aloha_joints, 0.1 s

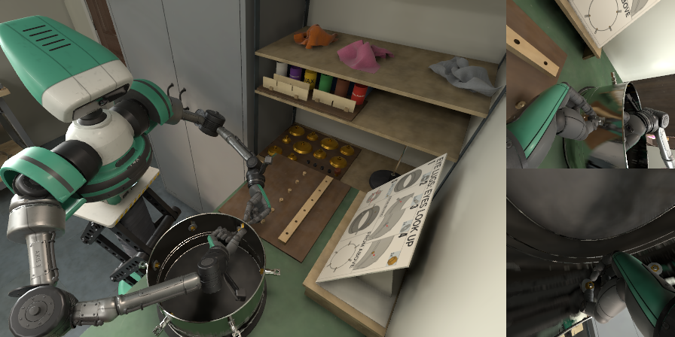R joints 66 50 -74 93 133 -62 146, 469 -30 116, 24 97 -1, -60 14 -78, 9, tips 18 30 106, 18 62 108, 7 45 62, -10 42 56, -22 42 51. L joints 39 45 -50 99 113 -36 53, 483 9 117, -25 -97 1, -84 22 50, 0, tips 14 -39 123, 16 -53 125, 6 -45 63, -10 -43 56, -22 -42 51. Torso joints 345. Base. Camera 671 -489 833, -24 69 -68, 94 33 0
[0.678, 0.794, -0.876, 1.724, 1.972, -0.630, 0.931, 0.00, 0.014, -0.039, 0.123, 0.016, -0.053, 0.125, 0.006, -0.045, 0.063, -0.010, -0.043, 0.056, -0.022, -0.042, 0.051, 1.144, 0.876, -1.299, 1.630, 2.319, -1.075, 2.550, 0.09, 0.018, 0.030, 0.106, 0.018, 0.062, 0.108, 0.007, 0.045, 0.062, -0.010, 0.042, 0.056, -0.022, 0.042, 0.051, 0.345, 0.000, 0.000, 0.000]

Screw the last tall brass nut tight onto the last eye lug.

[0.896, 0.812, -1.030, 1.682, 1.921, -0.846, 1.429, 0.00, 0.017, -0.051, 0.120, 0.019, -0.041, 0.121, 0.006, -0.045, 0.062, -0.011, -0.043, 0.056, -0.022, -0.042, 0.051, 1.180, 0.941, -1.344, 1.763, 2.164, -0.919, 2.484, 0.11, 0.018, 0.029, 0.106, 0.017, 0.065, 0.108, 0.007, 0.044, 0.068, -0.010, 0.040, 0.062, -0.021, 0.040, 0.056, 0.344, 0.000, 0.000, 0.000]
